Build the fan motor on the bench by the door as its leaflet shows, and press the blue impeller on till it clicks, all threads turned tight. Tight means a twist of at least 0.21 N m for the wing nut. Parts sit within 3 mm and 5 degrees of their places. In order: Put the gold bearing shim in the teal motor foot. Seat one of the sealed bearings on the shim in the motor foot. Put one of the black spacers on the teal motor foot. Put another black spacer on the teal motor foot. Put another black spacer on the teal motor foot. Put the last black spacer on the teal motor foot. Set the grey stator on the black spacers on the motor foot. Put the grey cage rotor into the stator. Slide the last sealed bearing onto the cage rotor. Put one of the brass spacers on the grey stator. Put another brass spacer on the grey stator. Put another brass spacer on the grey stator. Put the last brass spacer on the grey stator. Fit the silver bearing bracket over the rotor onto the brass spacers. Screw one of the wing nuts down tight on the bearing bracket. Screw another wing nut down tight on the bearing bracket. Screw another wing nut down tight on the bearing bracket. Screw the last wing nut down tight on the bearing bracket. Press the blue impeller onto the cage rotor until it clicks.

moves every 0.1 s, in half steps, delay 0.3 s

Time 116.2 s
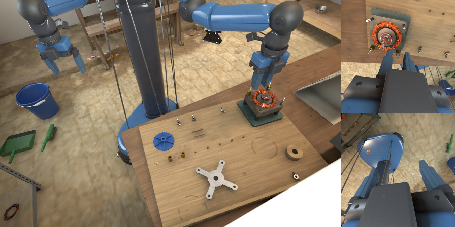C552 R400620400500600500400500499094e415569478 L566626369501600500404501472026e517581431

L409526438
L409526438
L412526437
L412526437
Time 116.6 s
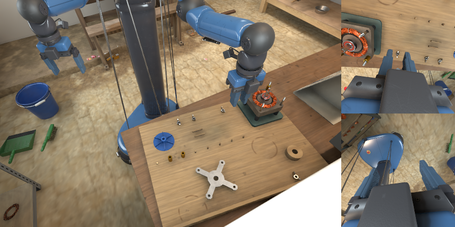C552 R400620400500600500400500499094e415569478 L547631356501600500404501472026e517581429

L411526439
L409526438
L413524440
L417522440
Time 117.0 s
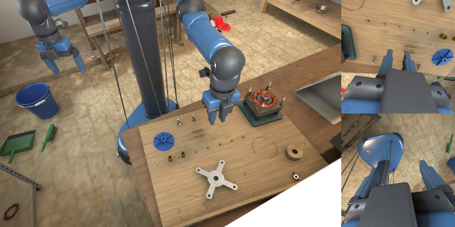C552 R400620400500600500400500499094e415569478 L527637343501600500404501472026e516580420

L430520449
L451514465
L472508481
L488502492
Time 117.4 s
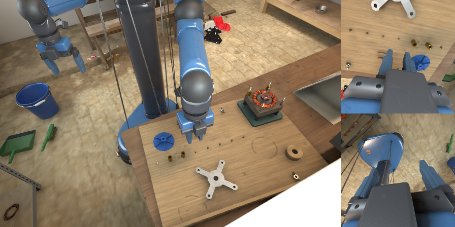C552 R400620400500600500400500499094e415569478 L509642330501600500404501472026e512577408

L498500499499500502500
hold
hold
L500510500
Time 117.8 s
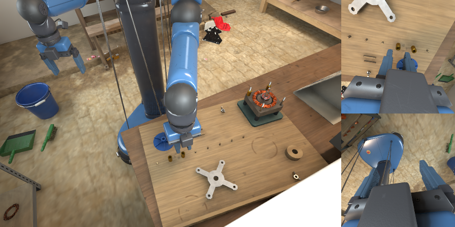C552 R400620400500600500400500499094e415569478 L504644326501600500404501472026e511576405

L500524500
L500538500
L501544498
L500538500
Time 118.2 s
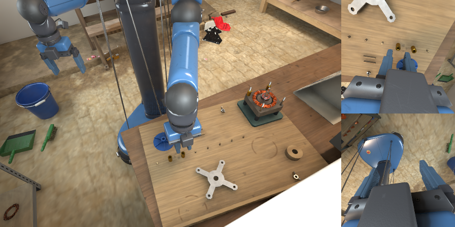C552 R400620400500600500400500499094e415569478 L504646326500600500404500472026e511576405

L500526500500500500483
L500514500
L500506500
hold
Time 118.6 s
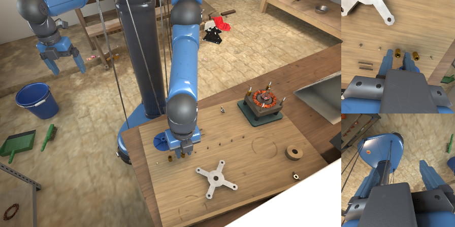C552 R400620400500600500400500499094e415569478 L504654326500600500404500472026e511575403

hold
hold
L500500500500500500495
L500500500500500500504
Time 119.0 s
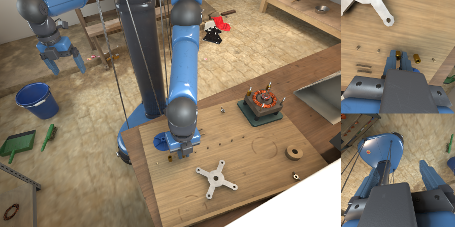C552 R400620400500600500400500499094e415569478 L504655326500600500404500472013e511575403

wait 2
L502484501
L507466504
L527454513
L553450525
L575456535
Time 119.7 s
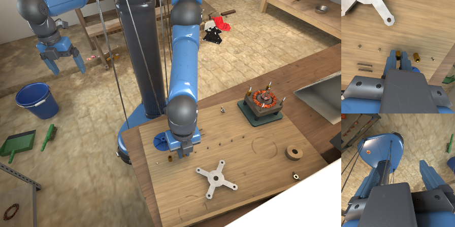C552 R400620400500600500400500499094e415569478 L504652326500600500404500472013e511576404

L588466541
L593470545
L593472545
L593472545
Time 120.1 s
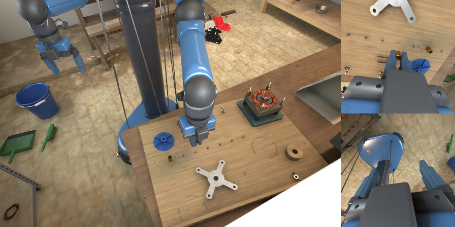C552 R400620400500600500400500499094e415569478 L519642333500600500404500472013e515579413

L594470543
L594470543
L594472543
L593472545
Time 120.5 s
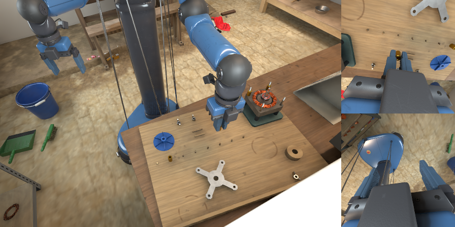C552 R400620400500600500400500499094e415569478 L540636343500600500404500472013e518580420

L593470545
L589474542
L583478538
L563488527
